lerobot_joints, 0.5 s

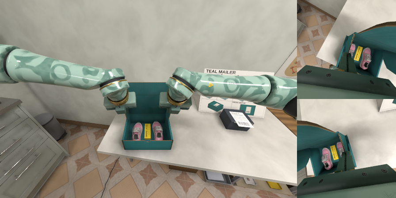R joints 99 31 -89 113 -146 107 53, 498 -99 1058, 42 -1 -91, -8 -100 -2, 2. L joints 121 28 -115 113 -123 82 70, 497 105 1057, 41 2 -91, 11 -99 2, 2. Torso joints 346. Base. Head 0 38. Camera 149 0 1395, 79 0 -62, 0 -100 0
{"right_j1.pos": 99.4, "right_j2.pos": 31.0, "right_j3.pos": -89.3, "right_j4.pos": 113.2, "right_j5.pos": -145.6, "right_j6.pos": 107.4, "right_j7.pos": 52.9, "right_grip.pos": 2, "left_j1.pos": 121.1, "left_j2.pos": 27.5, "left_j3.pos": -114.5, "left_j4.pos": 113.1, "left_j5.pos": -122.9, "left_j6.pos": 81.7, "left_j7.pos": 70.3, "left_grip.pos": 2, "t1.pos": 346.2, "forward.pos": 0.0, "left.pos": 0.0, "turn_left.pos": 0.0, "pan.pos": -0.1, "tilt.pos": 37.9}

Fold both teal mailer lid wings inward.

{"right_j1.pos": 111.8, "right_j2.pos": 28.3, "right_j3.pos": -117.0, "right_j4.pos": 131.7, "right_j5.pos": -164.4, "right_j6.pos": 95.5, "right_j7.pos": 86.4, "right_grip.pos": 23, "left_j1.pos": 120.0, "left_j2.pos": 24.8, "left_j3.pos": -125.2, "left_j4.pos": 131.6, "left_j5.pos": -157.7, "left_j6.pos": 87.3, "left_j7.pos": 96.1, "left_grip.pos": 0, "t1.pos": 347.3, "forward.pos": 0.0, "left.pos": 0.0, "turn_left.pos": 0.0, "pan.pos": 0.0, "tilt.pos": 38.0}
